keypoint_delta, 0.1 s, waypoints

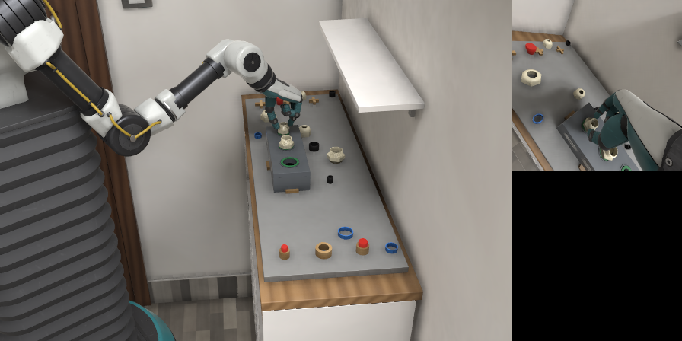R 45 700 1306, 0 100 -1, 90 0 43, 12, tips 15 28 124, 15 66 125, 7 44 68, -10 40 61, -21 39 56. Base. Camera 796, -2 54 84, 100 3 0

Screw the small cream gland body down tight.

R500500498520501492478501515t501504500i500495500m499500506r500500504l500500503 B499500500
